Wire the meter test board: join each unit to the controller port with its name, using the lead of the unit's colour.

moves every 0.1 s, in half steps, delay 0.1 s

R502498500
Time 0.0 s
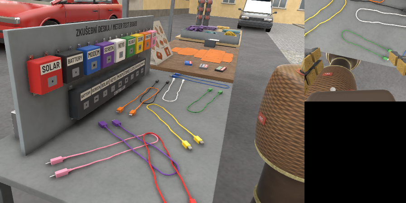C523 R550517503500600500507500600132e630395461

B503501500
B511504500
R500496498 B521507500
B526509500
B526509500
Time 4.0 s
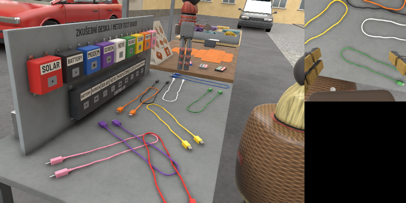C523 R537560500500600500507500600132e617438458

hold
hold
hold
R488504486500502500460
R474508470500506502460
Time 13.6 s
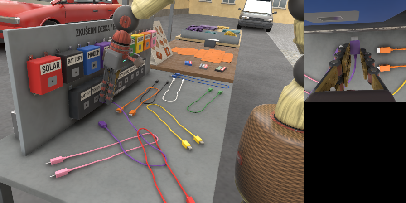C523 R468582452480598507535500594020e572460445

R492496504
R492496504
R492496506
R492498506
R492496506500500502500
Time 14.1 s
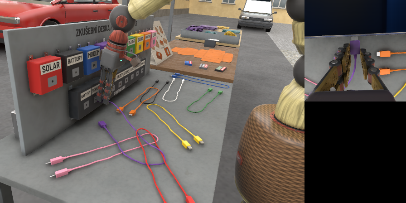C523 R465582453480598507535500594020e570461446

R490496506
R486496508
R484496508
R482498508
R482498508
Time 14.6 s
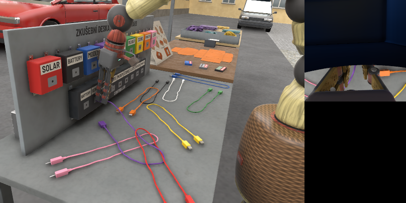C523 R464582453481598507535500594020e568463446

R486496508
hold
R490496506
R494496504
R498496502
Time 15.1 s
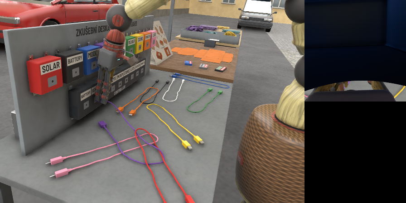C523 R463582453481598507534500594020e568463446

R502496502
R504496502
hold
hold
R502496502500500500520
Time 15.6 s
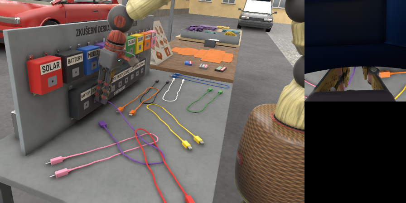C523 R464582453479598507535500594020e569462446

hold
hold
hold
hold
hold
hold
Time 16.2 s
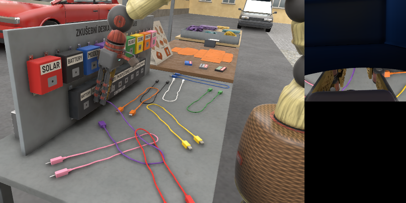C523 R464582453479598507535500594037e569462446

hold
R504490500
R508472498
R512458492500506500500
R512456476500522500500
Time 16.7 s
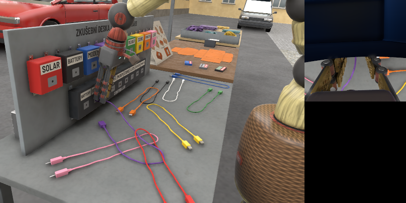C523 R464579453479598507535500594040e570461446

R507472454500538500500
R499498428502550500500
R497522422502554500500
R499536440500552500500
R506538470498548500500
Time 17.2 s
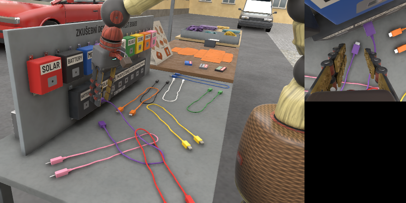C523 R465578437484597516568500573040e570461438

R512538502498538500500
R512534516500528502500
R508528514500516502500
R504518506
R502508502
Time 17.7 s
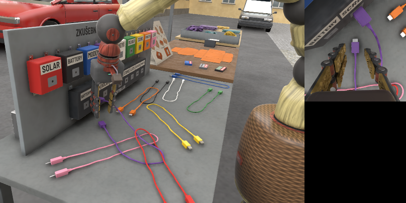C523 R466588437488597519585500552040e565467435

R502500502
hold
hold
R502510500500504500488
R504524498500506500500
R504532496500506500500
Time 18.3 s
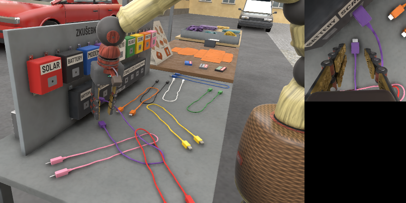C523 R466589437488597519586500551040e564468435

R502528498500506500500
R504526500
R504526502
R504520502
R502510502
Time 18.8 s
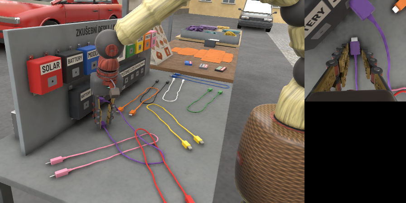C523 R467598436490597520588500548028e561472434

hold
R502502502500502500500
hold
hold
R504500502500500500489
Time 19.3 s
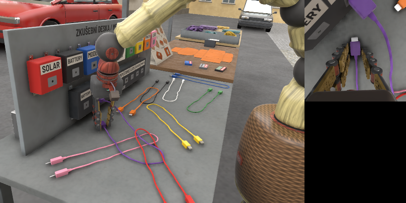C523 R466600436489598519588500547027e560473434

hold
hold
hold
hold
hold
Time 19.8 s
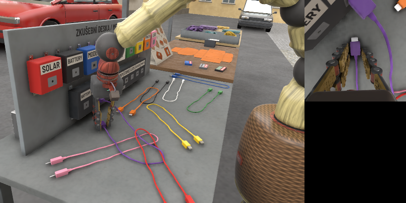C523 R466600436489598519588500547026e560473434

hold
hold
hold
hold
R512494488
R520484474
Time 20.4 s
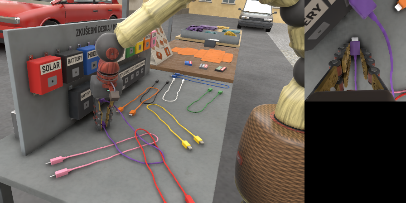C523 R466600436489598519588500547020e560473434

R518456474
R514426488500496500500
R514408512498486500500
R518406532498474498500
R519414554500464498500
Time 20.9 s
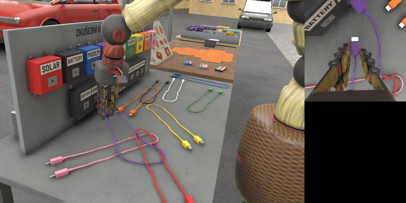C523 R471584433487597518584501554021e568465433

R519426570500456500500
R521434578500456500500
R525434580500458498500
R529432578500462498500
R529430576500466500500
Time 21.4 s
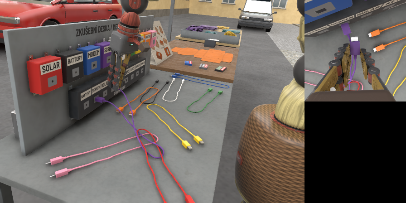C523 R476566452482598512558501581020e582452443

R525430572500470500500
R519436568500474498500
R503452558500480498500
R487468548502486500500
R480486530502492500500
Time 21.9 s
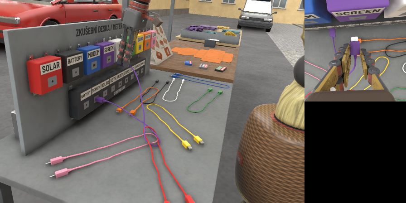C523 R480550470479598507537501593020e592445451

R480496514
R490498506
R498496502
hold
hold
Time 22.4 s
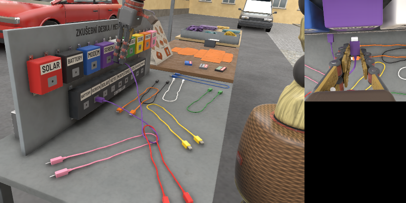C523 R477550473479598507535501594020e589447453

hold
hold
R500498502500500500490
R496496504
R492496506
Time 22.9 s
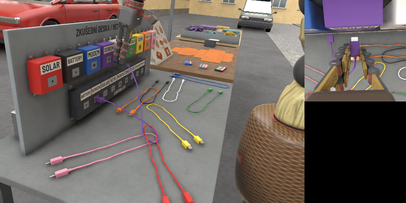C523 R476550473479598507535501594020e589447453

R490498506
R492498506
R492496504
R492496504
R492496504
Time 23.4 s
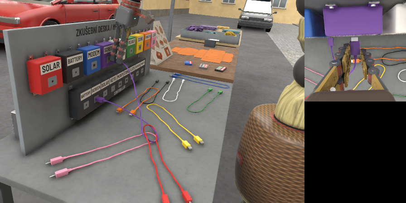C523 R473550474479598507535501594020e586448453

R492496504
R488496506
R484496508
R480496508
R476498510
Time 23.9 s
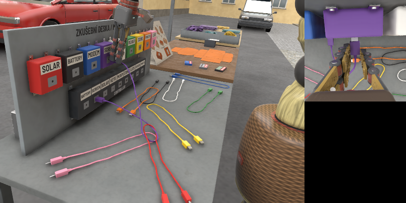C523 R473550474481598506534500594020e584450454

R472498512
R498498502500500504500
hold
hold
R502494502
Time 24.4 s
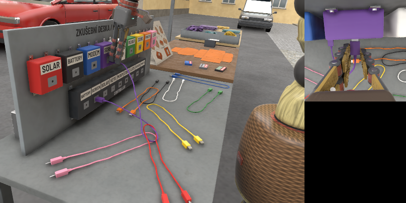C523 R472551474482598506534501594020e584450454

hold
hold
R506492500502500506500
R510492498
R514492496
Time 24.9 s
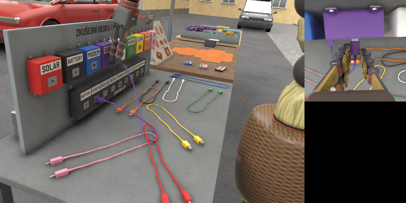C523 R473551474479598507534500594020e585449454

R514492498
R510496498
R504498500
hold
hold
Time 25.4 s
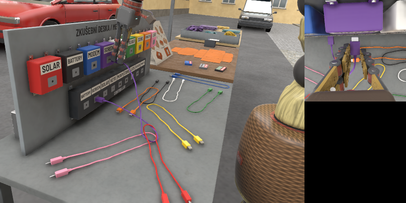C523 R475550473479597507534501594020e587448453

hold
hold
R504496500
R504496500
R504496500
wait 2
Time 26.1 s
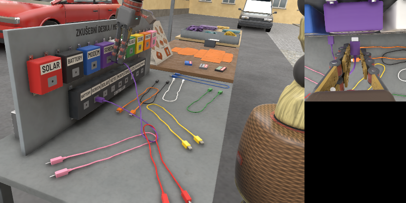C523 R475550473479598507534501594020e588448453

hold
R502496502498500496500
R500496502496502490500
R496496502494502486500
R496498502494500484500
R498498504496500488500
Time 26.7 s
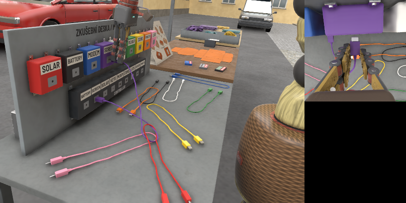C523 R474550473487599504535501594020e584450454

R500496504
R500496502
R498496502
R496496502
R496498502
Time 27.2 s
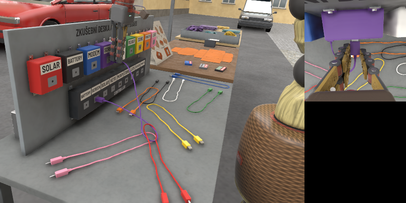C523 R473550474490599503535500594020e580452455

R496496502
R496496502
R494498504
R494498504
hold
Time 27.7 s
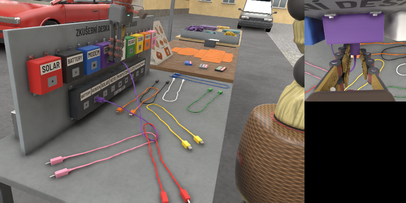C523 R472550474491600503535500594020e578453455

hold
hold
R492498504
R490498506
R486498508
R482498510
